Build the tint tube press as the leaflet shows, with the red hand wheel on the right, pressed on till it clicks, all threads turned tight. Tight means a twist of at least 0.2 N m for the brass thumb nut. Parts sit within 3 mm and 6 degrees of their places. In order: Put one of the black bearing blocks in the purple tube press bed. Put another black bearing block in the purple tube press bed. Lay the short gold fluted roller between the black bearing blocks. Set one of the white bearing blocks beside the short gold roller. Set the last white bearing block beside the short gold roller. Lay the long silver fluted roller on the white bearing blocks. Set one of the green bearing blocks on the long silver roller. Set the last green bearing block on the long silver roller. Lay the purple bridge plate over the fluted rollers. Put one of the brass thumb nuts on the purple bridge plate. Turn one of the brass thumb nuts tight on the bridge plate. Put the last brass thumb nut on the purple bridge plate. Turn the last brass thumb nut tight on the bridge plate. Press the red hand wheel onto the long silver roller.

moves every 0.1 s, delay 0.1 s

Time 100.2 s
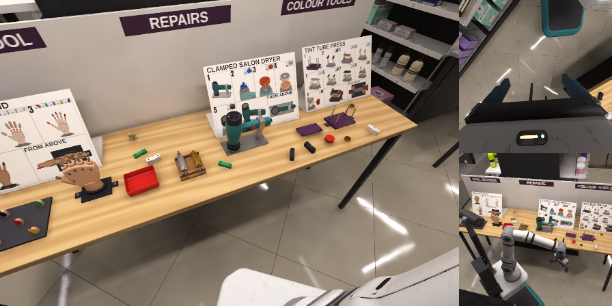C548 R643599304500600500403500525110e564514263

hold
B503500500
B509500501
B518500502
B527500503
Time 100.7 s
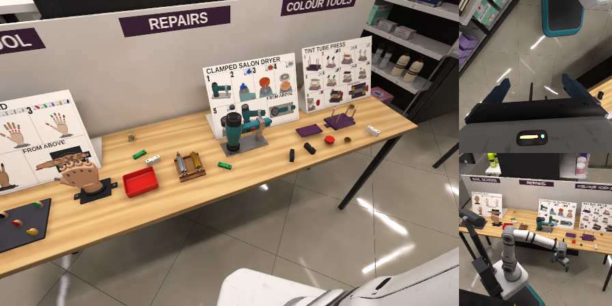C548 R643598304500600501403500525110e564514263

B535500504
B541500506
B547501508
B551501509
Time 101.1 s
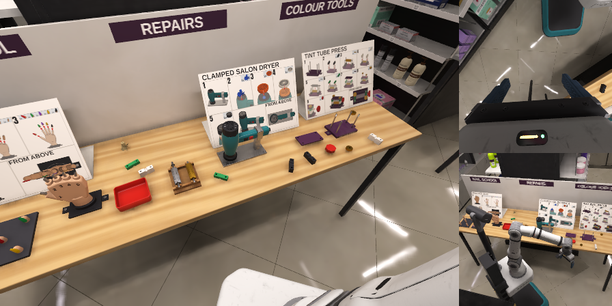C548 R643599304500600501403500525110e563514261

B552501508
B551501508
B549501507
B545501506
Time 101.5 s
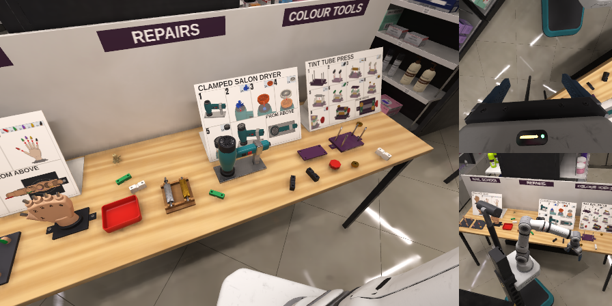C548 R643599304500600500403500525110e563514261

B539501505
B532501503
B523502501
B513502499
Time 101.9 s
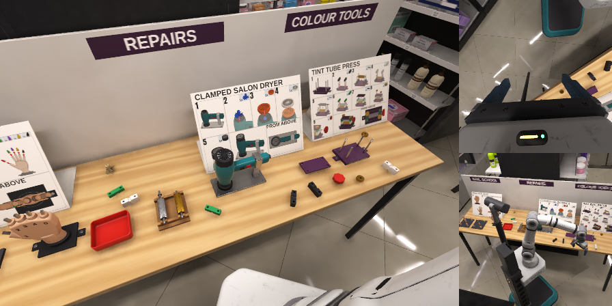C548 R643599304500600500403500525110e563514262

hold
hold
hold
hold
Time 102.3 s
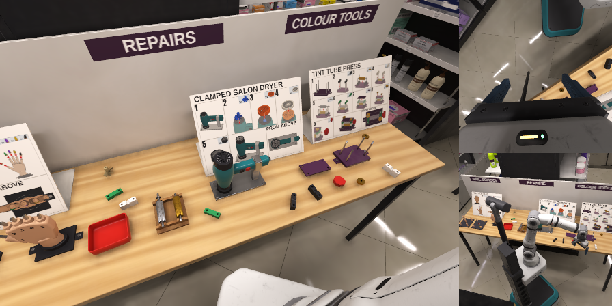C548 R643599304500600500403500525110e564514263

R494504504500502500460 B500500500
R486509510500505500500
R473518520500510500500
R463525528500513500500
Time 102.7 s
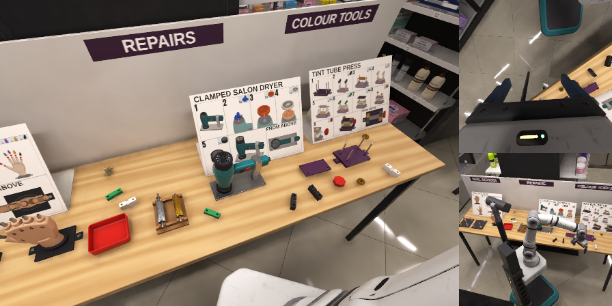C548 R639601307500600500404500530101e563514263

R457530532500516500500
R455531534500517500500
R454532534500517500500
R454532535500516500500
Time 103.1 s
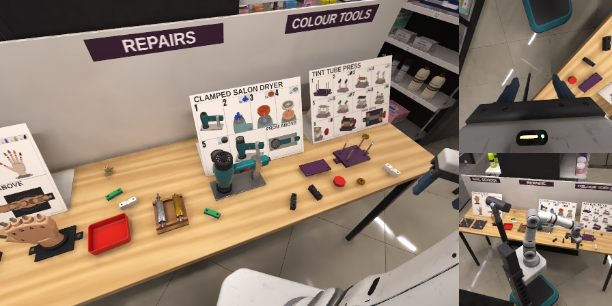C548 R622614320501600500414501550070e559514265

R454532535501517500500
R454532535501517500500
R454532534501517501500
R454532535501517501500
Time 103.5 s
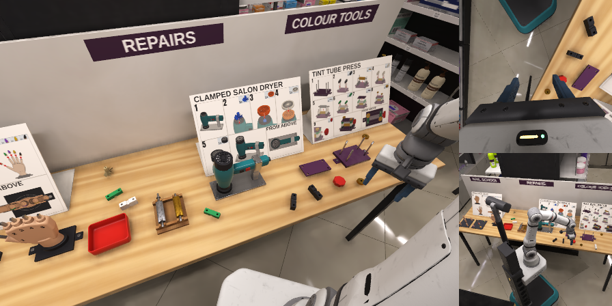C548 R603627334501600499428501569070e559514272

R454532535500517501500
R454532534500517500500
R456532533501516500500
R460531530501515501500
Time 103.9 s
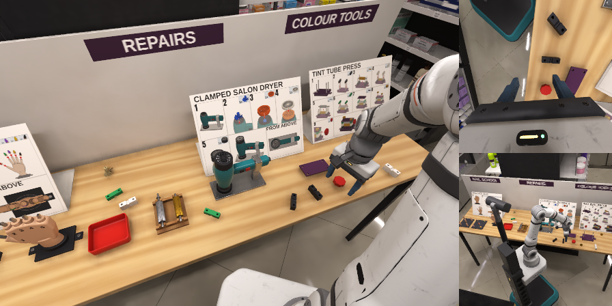C548 R584640348501600499447501585070e559518284

R473527521501510501500
R487522511501505501500
R496512504
hold
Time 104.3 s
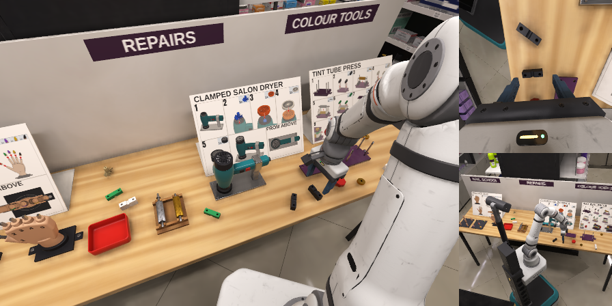C548 R574651356500600500458500591070e558522296

R500500501500500500500
R500500500
hold
hold
hold
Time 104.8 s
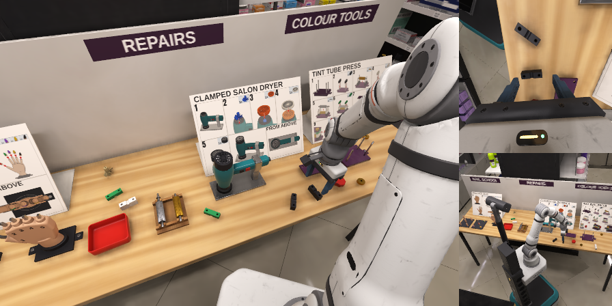C548 R574651356500600500458500591070e558523297

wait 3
R502505498
R504512496
R505520495
R504524496
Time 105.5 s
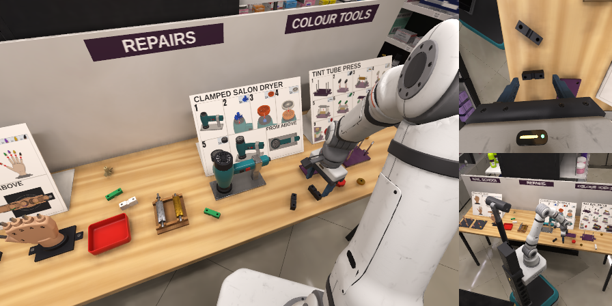C548 R575654355500600500458500591070e559523298

R502523497
R500517499
R500509500
hold
